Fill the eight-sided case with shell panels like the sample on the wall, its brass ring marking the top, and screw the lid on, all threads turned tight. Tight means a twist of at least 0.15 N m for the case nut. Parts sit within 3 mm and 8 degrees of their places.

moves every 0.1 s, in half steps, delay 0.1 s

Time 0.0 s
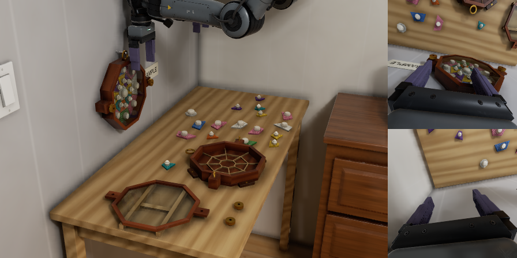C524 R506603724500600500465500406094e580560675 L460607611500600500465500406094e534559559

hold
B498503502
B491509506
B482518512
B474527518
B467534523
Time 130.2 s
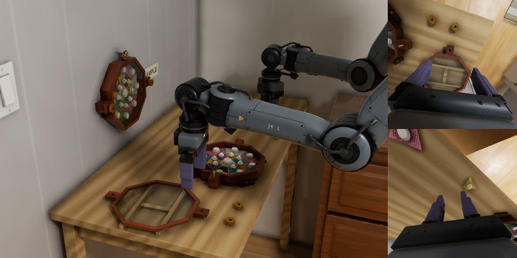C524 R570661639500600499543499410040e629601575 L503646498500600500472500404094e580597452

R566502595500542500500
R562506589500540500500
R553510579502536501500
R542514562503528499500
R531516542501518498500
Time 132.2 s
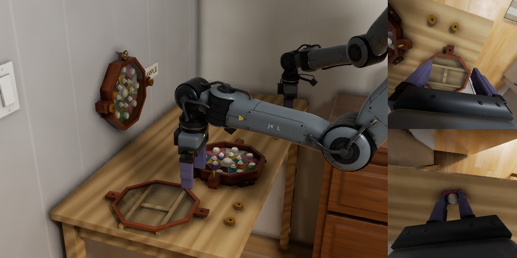C524 R592675671500600500494500400022e633590597 L503646498500600500472500404094e580597451

hold
R501496498
R498480499
R496460499
R492448488
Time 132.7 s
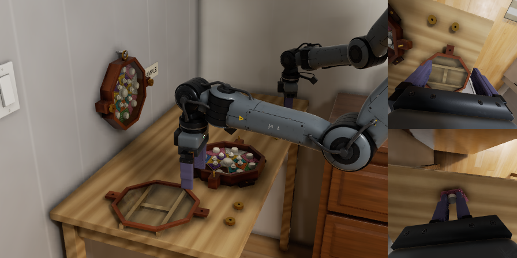C524 R591672671500600500494500400021e634591597 L503646498500600500472500404094e580597451

R482446474500496500500
R463454451500494500500
R448464430500492500500
R434482411498488499500
R426496400498486499500
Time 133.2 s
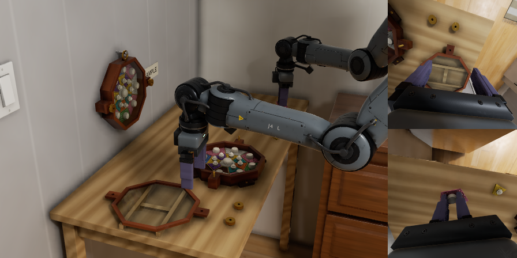C524 R582659658500600501500501400021e632597585 L503646498500600500472500404094e580597452

R423500396500486500500
R423500396500486500500
R423500396498488499500
R422500398498488499500
R422500398499486502500
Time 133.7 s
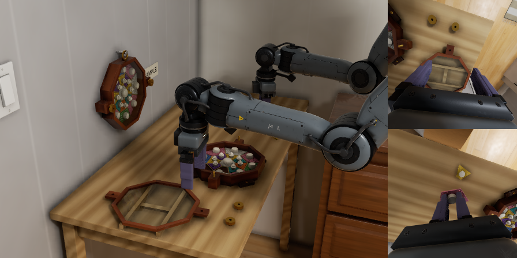C524 R561659629501600500512500401021e628602571 L503646498500600500472500404094e580597451

R422500398499486502500
R425500397500488500500
R425500397500488500500
R424500399499486502500
R422500398497486501500
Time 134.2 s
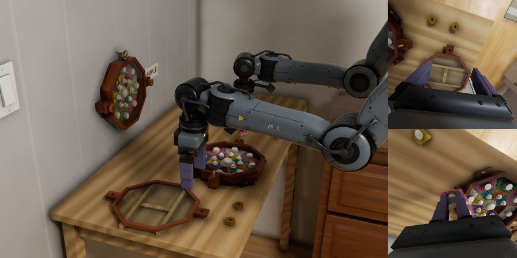C524 R540659600500600501525501403021e622602564 L503646498500600500472500404094e580597451

R422500398498486499500
R424500399500488500500
R429502403499488502500
R436506412499488502500
R447514427500490500500
